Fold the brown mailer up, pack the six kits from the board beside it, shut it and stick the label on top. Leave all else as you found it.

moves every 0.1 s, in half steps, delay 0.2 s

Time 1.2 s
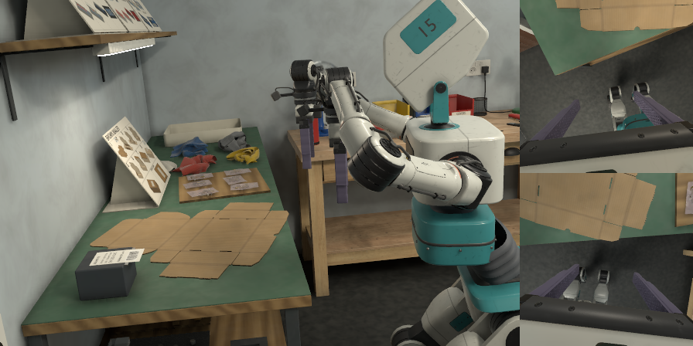C515 R527602651500600500515500599128e564568707 L541603571500600500515500599128e549568504

hold
R500496500 L500496500
R500488500e500488500 L500488500e500488500
R500476500e500474500 L500476500e500474500
R500466500e500464500 L500464500e500464500
R500456500e500458500 L500456500e500458500
R500446500e500452497 L500446500e500452503
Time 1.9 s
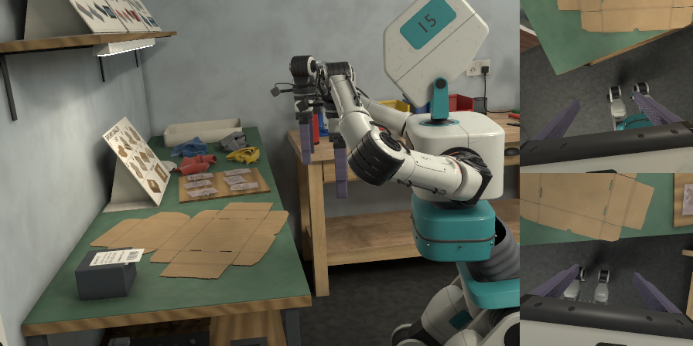C515 R527598651500600500515500599128e564565707 L541598571500600500515500599128e549565504

R500448500e500454497 L500448500e500454503
R500460500e500460500 L500460500e500460500
R500462500e500462500 L500464500e500462500
R500464500e500462500 L500464500e500462500
R500462500e500462500 L500462500e500462500
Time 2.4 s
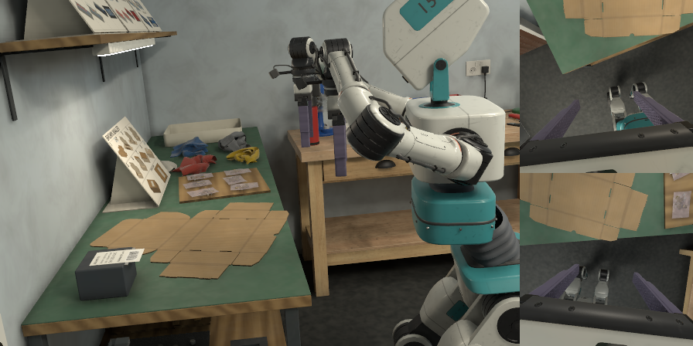C515 R527585651500600500515500599128e564553707 L541586571500600500515500599128e549553504

R500462500e500462500 L500462500e500462500
R500462500e500462500 L500462500e500462500
R500460500e500460500 L500460500e500462500
R500460500e500460500 L500460500e500460500
R500464500e500462500 L500464500e500460500
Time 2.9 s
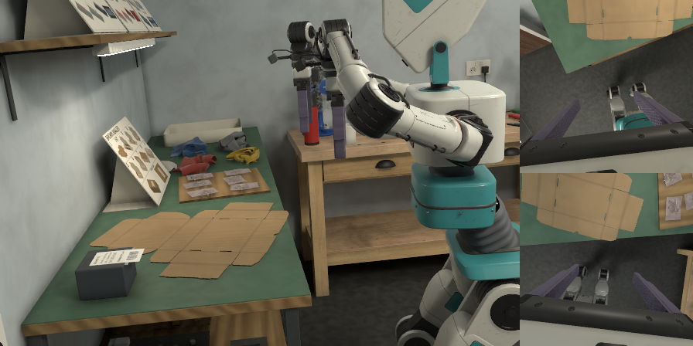C515 R527574651500600500515500599128e564542707 L541575571500600500515500599128e549542504

R500464500e500462500 L500464500e500462500
R500462500e500462500 L500462500e500462500
R500462500e500462500 L500462500e500462500
R500466500e498464501 L500466500e499464498
R500474500e500468506 L500474500e499466496
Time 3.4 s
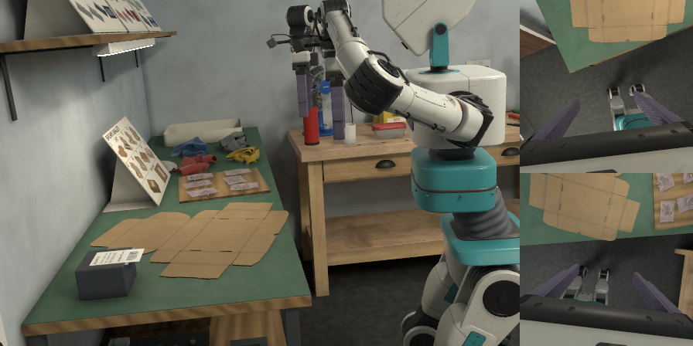C515 R527563651500600500515500599128e564531707 L541564571500600500515500599128e549532504

R500486500e500480503 L500486500
hold
hold
hold
hold
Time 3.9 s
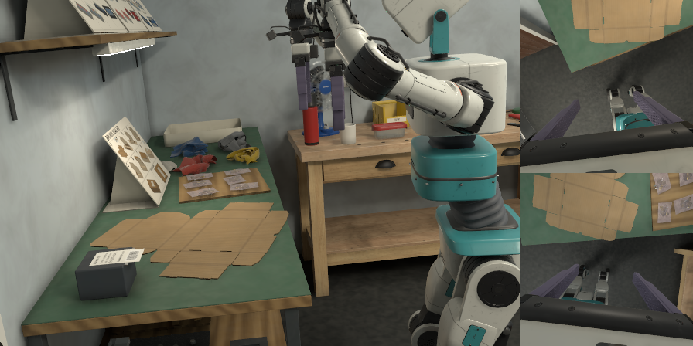C515 R527559651500600500515500599128e564525707 L541560571500600500515500599128e549525504

hold
B502500495
B509500481
B516500467
B518499462
L497500503 B514499469
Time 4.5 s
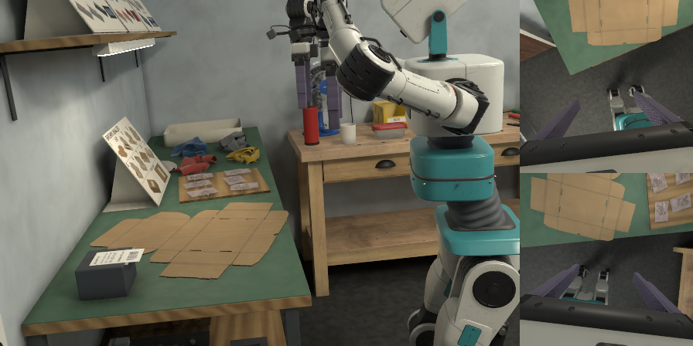C515 R527559654500600500519500598128e565525709 L538560574500600500518500598128e546525506

R503498500 B508500486
L505498496 B512500498
B525500502
B536500501
B537500501
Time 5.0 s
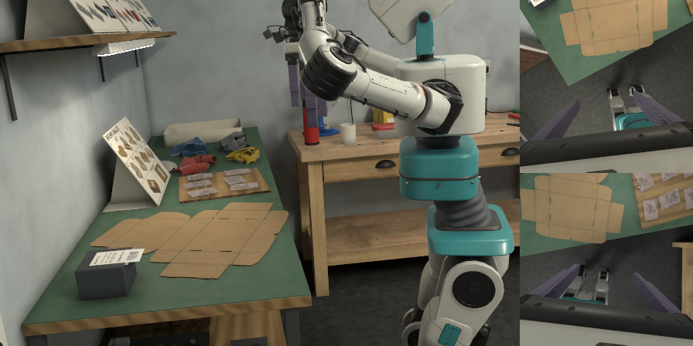C515 R523558663499600500525500597128e566525716 L529559582500600500525500597128e530525515

B527500500
B512500503
B506500514
B512501531
R495500497 B520501545
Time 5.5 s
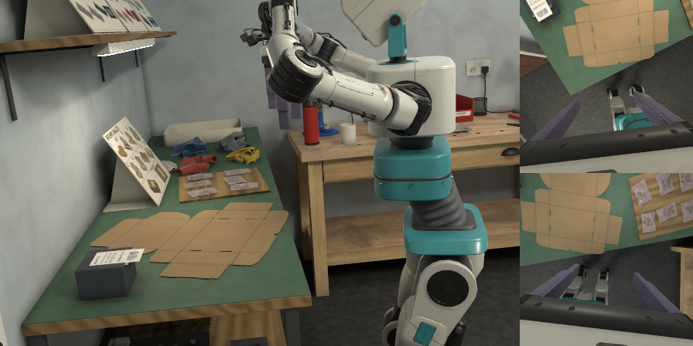C515 R508559667500600500525500597128e551525719 L514560586500600500524500597128e515525518

B522501547
L499502498 B518500538
B510500520
R505498503 L504498502
hold
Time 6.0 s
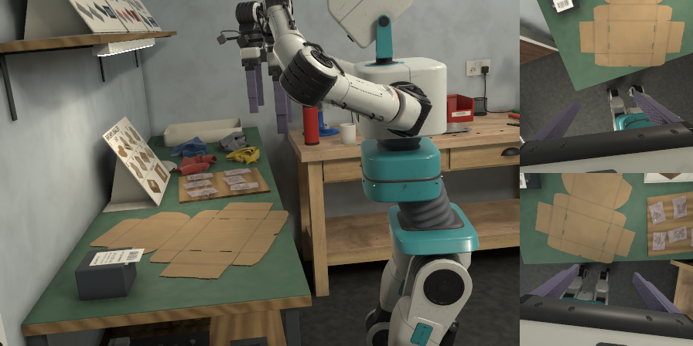C515 R492559653500600500510500599128e527525711 L510560574500600500510500600128e521525508

R501500502
hold
hold
hold
hold
hold
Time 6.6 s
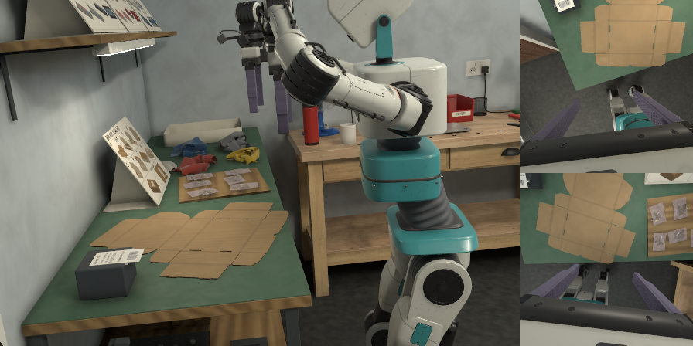C515 R492559653500600500510500599128e526525711 L510560574500600500510500600128e521525507

L498502501501502502500
L497504505503504500500
L494504508506508500500
L491506511507510502500
L490508513508512504500
L489508517509514505500
L483510520511518507500e504508492
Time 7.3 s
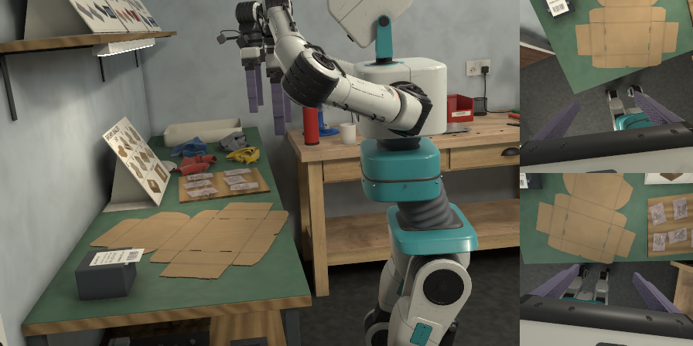C515 R492559653500600500510500599128e526525711 L509561576499600504515496599128e521527507

L480510522514520507500
L479510525515522508500
L478510526516526513500
L473510527516528516500
L472510529517530517500
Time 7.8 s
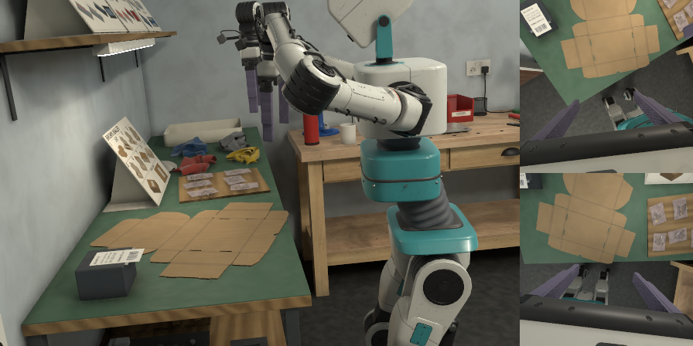C515 R492559653500600500510500599128e526525711 L504564582495599516533487594128e521530505

L469508531517532520500e507520484
L466506531516534523500e509522482
L464504532517534527500e508524485
L462500532517536530500e511524483
L460496531517538536500e511528483
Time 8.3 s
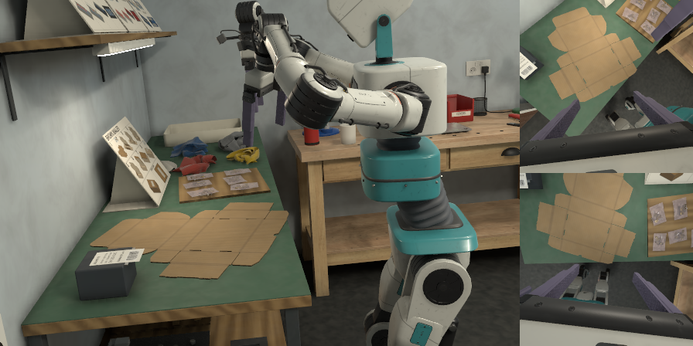C515 R492559653500600500510500599128e526525711 L496566590485593534562482577128e522536502

L459494529515538540500e513530481
L459490526513538544500
L458488525510538549500
L458484522508536553500
L460480518505536556500
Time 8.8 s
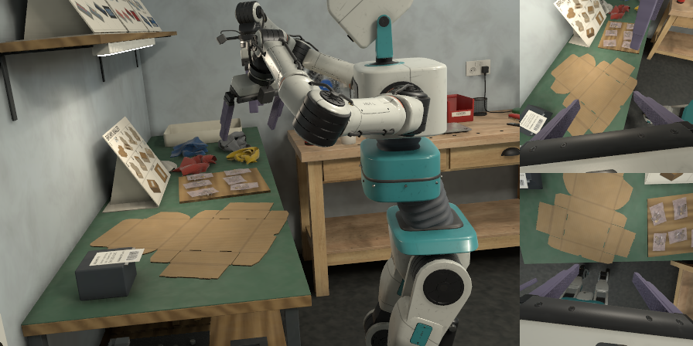C515 R492559653500600500510500599128e526525711 L485565598472579554588499547128e525544497

L462474514502536561500
L463472512498534567500
L468470509495532569500
L473466505494530573500
L476462502490528579500
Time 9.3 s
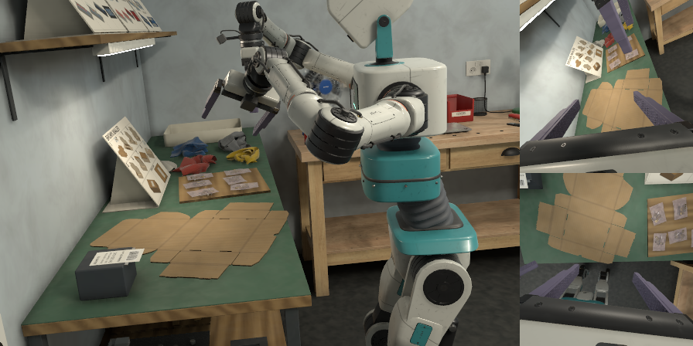C515 R492559653500600500510500599128e526525711 L474559603455556569586549516128e530551492

L480456501486524582500
L487450500484522587500e527524485
L493442498480520595500
L502432499478516607500
L514418504480514613500
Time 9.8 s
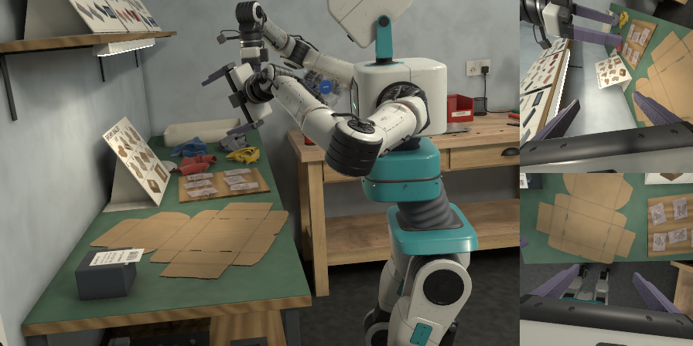C515 R492559653500600500510500599128e526525711 L468547604443525578528595491128e538557488

L530416511485512607500
L540424516491512591500
L549438524495514575500
L554454530495518562500
L558472535491522555500e482492510
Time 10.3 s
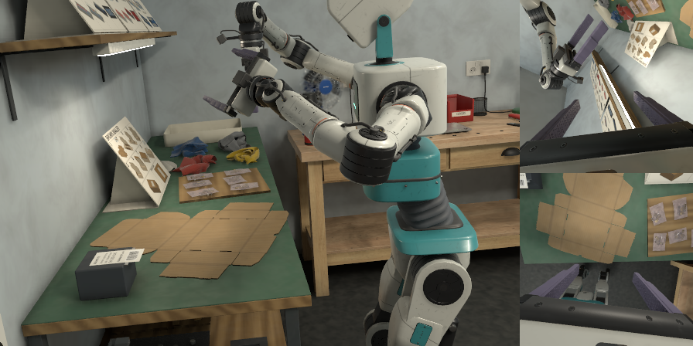C515 R492559653500600500510500599128e526525711 L474527606450482585435573477128e542559485

L562492537489524549500e479496512
L567516540483528545500e477498514
L565534540478528542500e476496515
L558552535472526539500e477494514
L551570530468524537500e481494511
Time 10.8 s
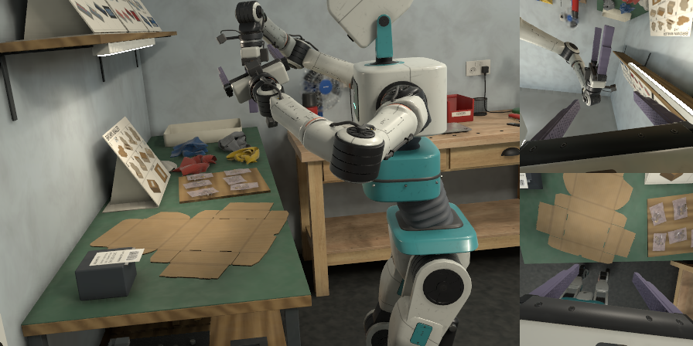C515 R492559653500600500510500599128e526525711 L490522615482472594405529490128e538559488

L542584525463522534500e481490511
L531596516460518531500e483488511
L519604507458516530500e482492513
L507608499455514527500e480490514
L493610488452510524500e482488513
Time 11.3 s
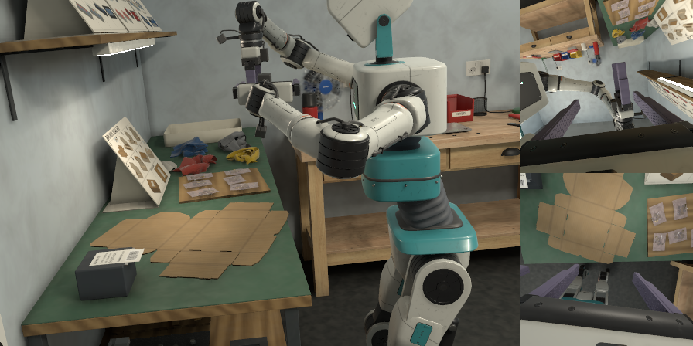C515 R492559653500600500510500599128e526525711 L503542623509502600400495509128e532557491

L482610479452506524500e483486514
L470606470452502524500e485488513
L461600462451500523500e483484514
L453592453453496521500e483484514
L446580448454494520500e486490509
